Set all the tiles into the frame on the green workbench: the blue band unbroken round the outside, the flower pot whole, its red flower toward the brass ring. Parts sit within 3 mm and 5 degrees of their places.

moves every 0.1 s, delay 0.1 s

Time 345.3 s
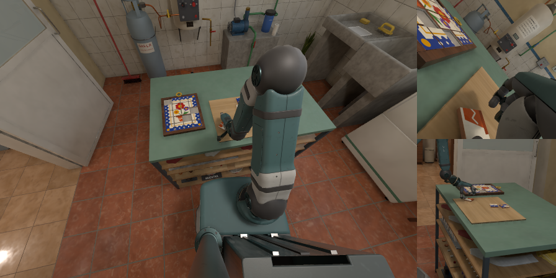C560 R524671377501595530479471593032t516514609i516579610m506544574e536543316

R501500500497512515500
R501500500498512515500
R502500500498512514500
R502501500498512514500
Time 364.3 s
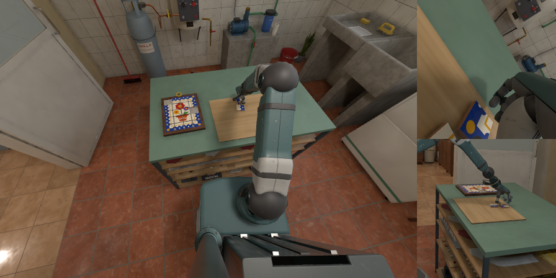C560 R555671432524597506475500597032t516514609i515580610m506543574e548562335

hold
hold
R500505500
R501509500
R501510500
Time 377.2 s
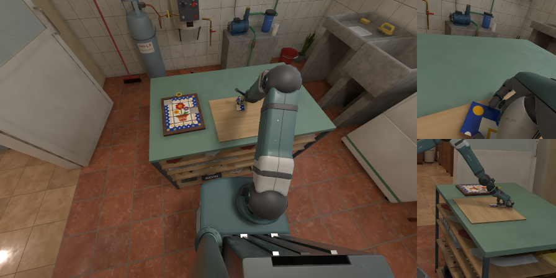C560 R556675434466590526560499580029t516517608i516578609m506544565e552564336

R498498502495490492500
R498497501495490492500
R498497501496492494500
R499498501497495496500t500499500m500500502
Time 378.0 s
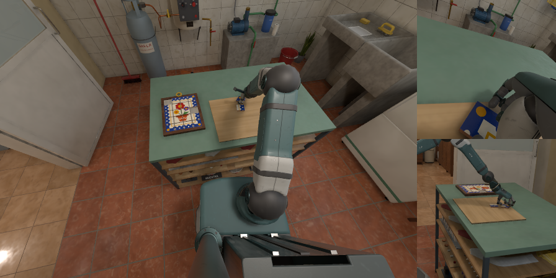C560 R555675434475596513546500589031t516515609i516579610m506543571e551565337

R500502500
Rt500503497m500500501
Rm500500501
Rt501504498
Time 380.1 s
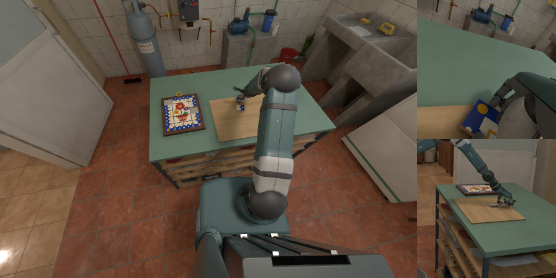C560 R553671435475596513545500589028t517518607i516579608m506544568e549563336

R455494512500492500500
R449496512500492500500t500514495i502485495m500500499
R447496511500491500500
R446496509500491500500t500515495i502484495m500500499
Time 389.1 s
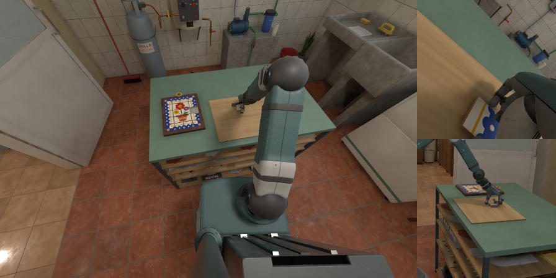C560 R553676415507600500500500600032t515514609i515580609m506544575e549555330

hold
Rt501503497i501496498
Rt500508498i501491498m500500498
Rt501517496i503483495m500500497
Rt501517497i503483495m500500497
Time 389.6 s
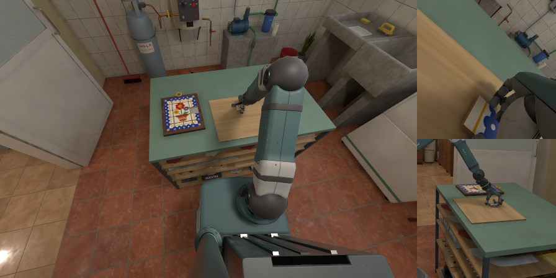C560 R553676415507600500500500600029t516517608i516577608m506544573e548555330

Ri502484494m500500497
R500501500500503502500t501517496m500500497
R500501500500507505500i502483494m500500497
R501501500501511507500t502518495i503482493m500500497
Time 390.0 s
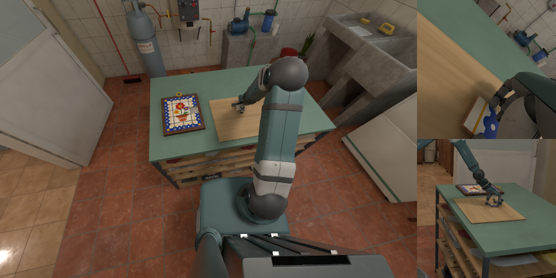C560 R553676415505600500503500600028t515517608i516577608m506544570e549555330

R501501500501513509500t502519495m500500497
R501501500502513509500
R501501500502513509500t502520495i503481493m500500497
R501502499502511508500
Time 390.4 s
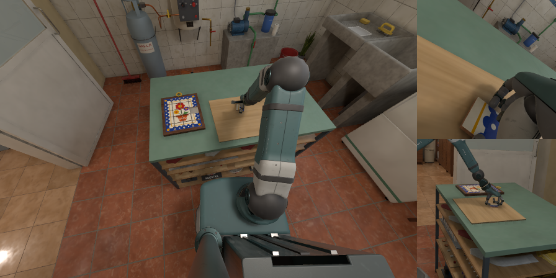C560 R553675415491600502522500598028t515517608i516577608m507544566e549555330

R501502500502509506500t503518495i503483493m500500497
R501501500501505504500t502515496i502485495m500501498
R501499500t502511498i502489497
R500498500t500504499i501496499m500500501
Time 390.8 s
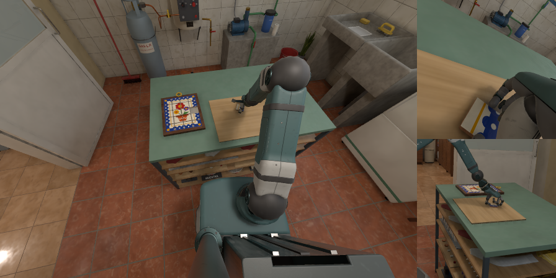C560 R553675415486599504530500595029t516517608i516577608m507545563e550555330

R500496500t499500501i500501501
hold
hold
R500502500t500499500m500499503
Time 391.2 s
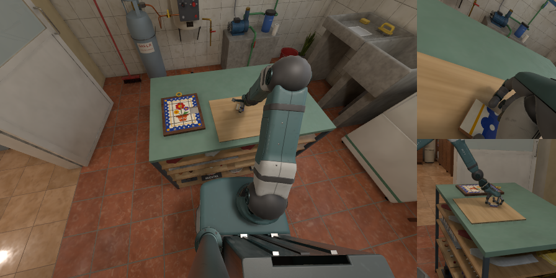C560 R553674415486599504530500595029t515517609i516578609m507544564e550554329

R500504500t500498499i500501500m500500506
Rm500500506
R500502500t500498500m500500506
Rt501503498m500500505
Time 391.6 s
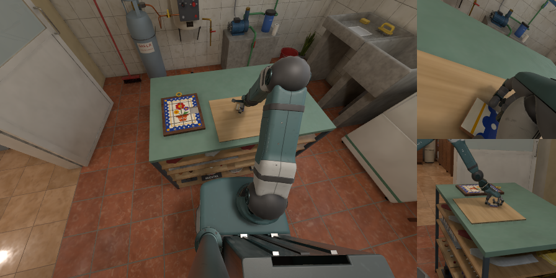C560 R553675415486599505530500595031t515515608i516579609m507544571e550555330

Rt501504498
hold
Rt499502501i500496499m500500499
Ri500495499m500500498
Rt500503499i501494497m500500497
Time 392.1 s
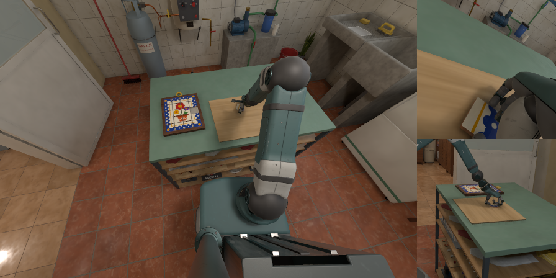C560 R553675415486599505530500595029t516517607i516579609m507544574e550555330

hold
hold
R500500499t500504499
Rt500505499i501494499m500500499
R500499500
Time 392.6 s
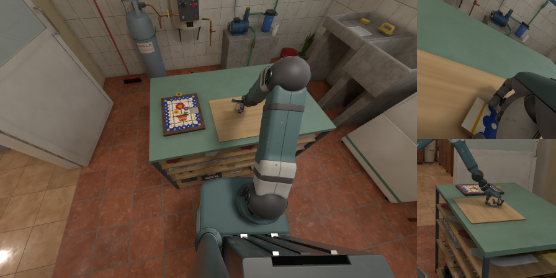C560 R553676415486599504530500595029t516517607i516578608m507544571e550555330

R500498500t500507498i501492498m500500499
R500497500
R500496500
R498491501t500508498i501490497m500500499
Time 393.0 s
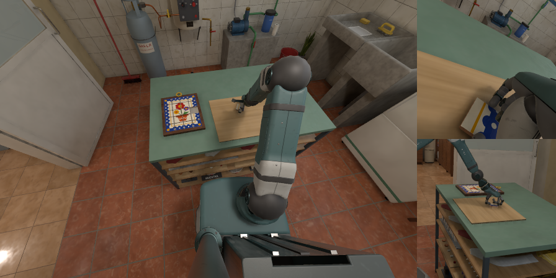C560 R553674415485599504530500595028t516517607i516578608m507544570e549554329

R492487502500499500500
R477486503500496500500t500510498i501489497m500500498
R462489505500492500500
R451493506500490499500t500511497i502488497
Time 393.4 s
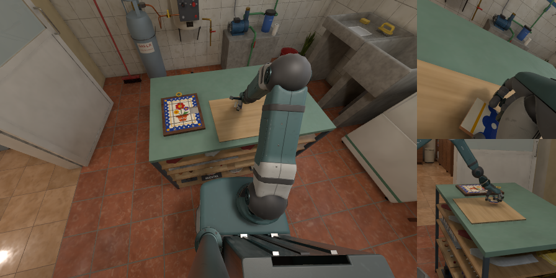C560 R544669416485599504524500597028t516517607i516578608m507544568e546552327

R445495505500489500500
R442496502500489500500t500513496i502487496
R441497500500489500500
R441499497500489500500t500513496i502486495m500500499
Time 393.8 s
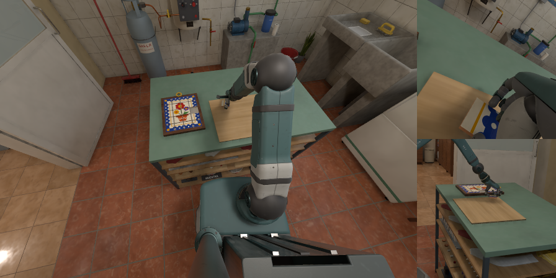C560 R524668417486599502511500599028t516517607i516578608m507544568e539552327

R442500495500489500500
R442500493500489500500t500514495i502484494
R442501491500489500500
R443502489500489500500t500516495i502483494m500501499
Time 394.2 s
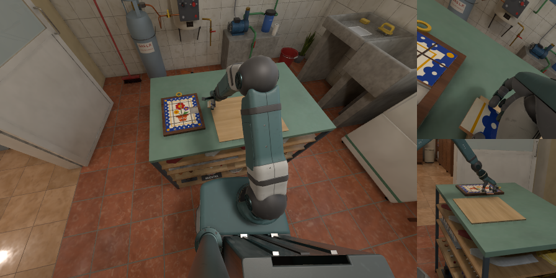C560 R498668414486599499493500600028t517518608i516578608m507544567e527554327

R446502488500490500500
R454503488500492500500
R464504489500493500500t500517494i503482493m500500499
R475504492
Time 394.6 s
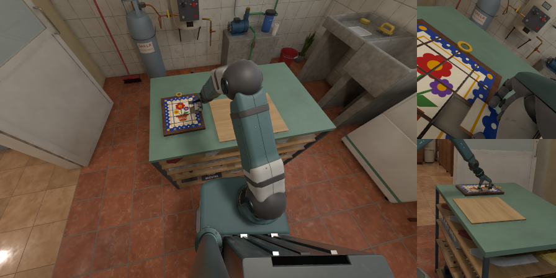C560 R480669410487599497480500598028t517518608i516578608m507545566e519556326

R485504495500497501500t500519493i503480492m500500499
R493502497
R497501499
Rt500520492i504479491m500500499
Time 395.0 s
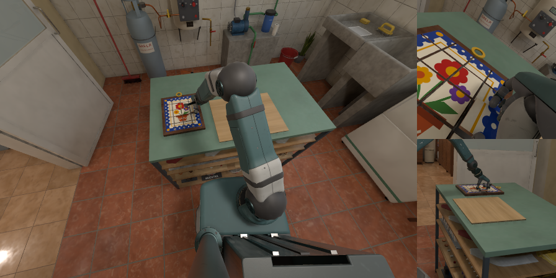C560 R476670408487599497478500597028t517518608i516578608m507545565e517556326

hold
R500500500500500500500t500521492i504478491m500500499
R501502500
R501505500500499499500t500522491i503477490m500500499
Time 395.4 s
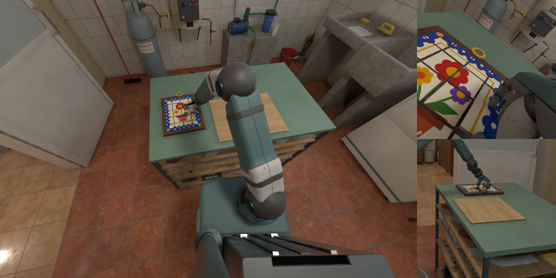C560 R475671409487599497478500597028t516518608i517578608m507545564e517557326

R500508500
R500508500
R500506500t500523490i504476490
R501503500t500521491i504478491m500501499
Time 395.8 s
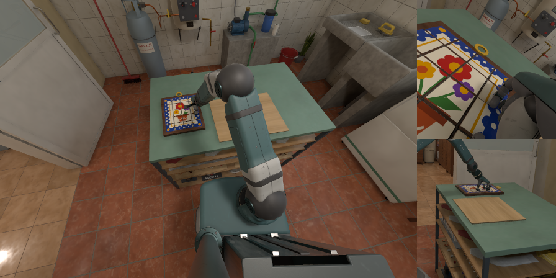C560 R476674408488599497477500597028t516518608i516578608m507545563e516558327

R500502500t499517493i503481493
Rt499515494i503483494
R500502500t499513495i503485495
Rt499511495i502486495
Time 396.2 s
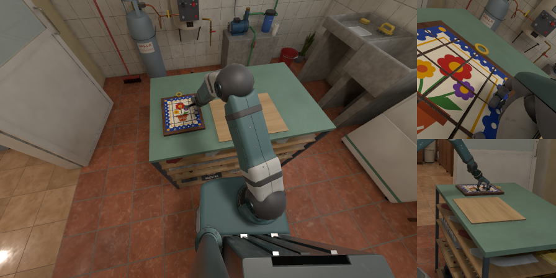C560 R475674409488599497477500597029t516518608i516579609m507546563e516558327

Rt499510496i502487496
hold
Ri502488496
Rt499505498i500494498
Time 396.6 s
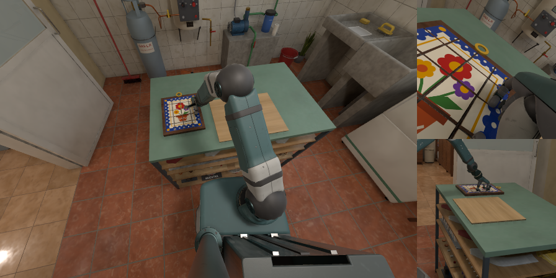C560 R475674409487599497477500597029t516518607i517579609m507546563e516558327

Rt500500501i499500500
Rt500498501i499502504
Rt499496503i500503506
Rt499496503i500504506
Ri500505505
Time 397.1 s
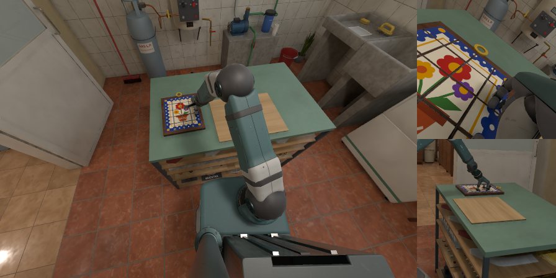C560 R475673409487599498477499597032t516515610i516578612m507546563e516558327

Ri500507504
Rt500498501i499508504
R500505500i499509504
R499504500i499510504
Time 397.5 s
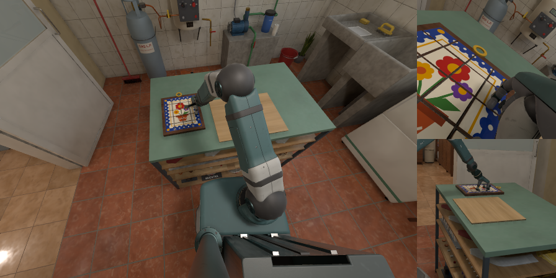C560 R475673409487599498477499597033t516513611i517578615m507546563e516558327

R499499500i499512503
R500491499i499513503
R501478497498499499500t500497507i500521508m500499505
R503464491497498497500t501491512i500508507m500498507
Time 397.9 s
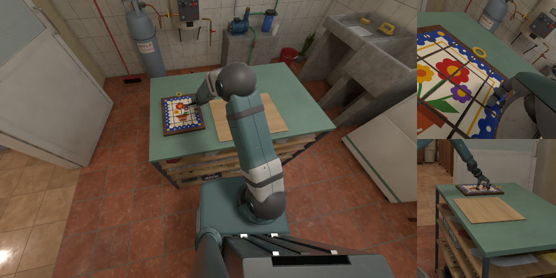C560 R476669408488599497476500597042t516512613i515593621m507545564e518555324

R506455483496497496500i500497504m500498507
R508452476495496495500t499495505m500500506
R510453471493494494500i500495499m500500505
R511455468492493493500t499500500
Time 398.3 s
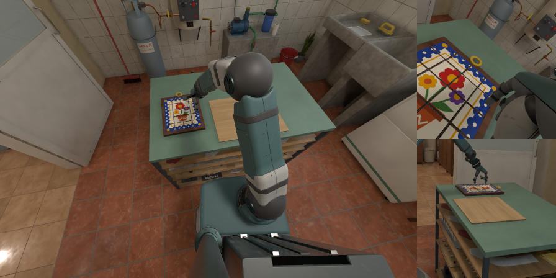C560 R479650399495599490471508595048t515504623i516590624m507544572e522543312

R512458466491493492500
R512460465491493492500
R512464467492493493500
R510471472493494494500
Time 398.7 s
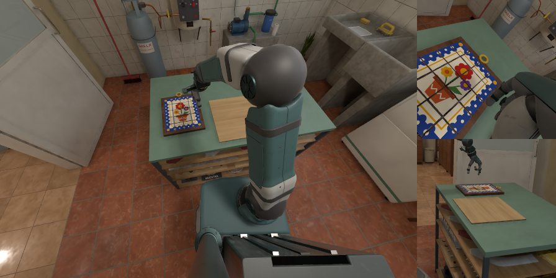C560 R485633385506598479463522590047t515504623i516590624m507543574e528534299

R508480479494496496500
R505487486495497497500
R502493492
R501497497
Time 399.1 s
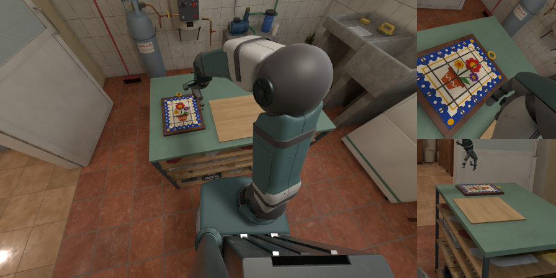C560 R487627378512596474460529587047t515504623i516590624m507543574e530532294

R500500499
hold
hold
hold
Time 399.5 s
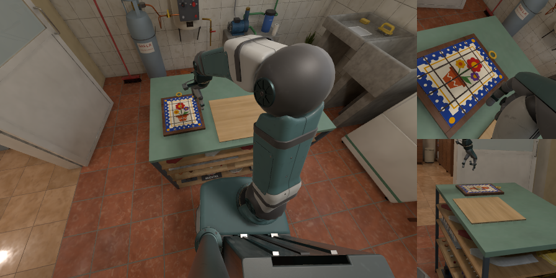C560 R487627377512596473460529587047t515504623i516590624m507543574e530532294

hold
hold
hold
hold
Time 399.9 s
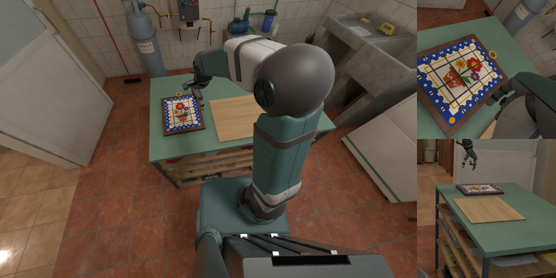C560 R487627377512596473460529587047t515504623i516590624m507543574e530532294

done
